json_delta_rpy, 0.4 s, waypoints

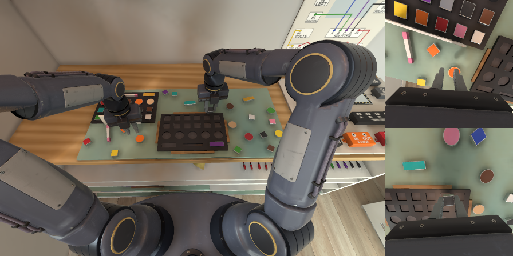R 500 -83 67, 0 0 -100, 10 -100 0, 25. L 397 230 62, 0 0 -100, 21 -98 0, 22. Base. Head -1 56. Camera 43 -1 610, 55 -1 -83, -1 -100 0

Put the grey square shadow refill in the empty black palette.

{"right": {"position": {"x": -41.7, "y": 80.0, "z": -9.1}, "rotation": {"roll": -0.1, "pitch": 0.0, "yaw": -3.9}, "grip": 0.17}, "left": {"position": {"x": 12.1, "y": 92.4, "z": -8.1}, "rotation": {"roll": 0.2, "pitch": 0.1, "yaw": 3.3}}, "base": {"forward": 0.1, "left": 0.0, "turn_left": 0.0}}
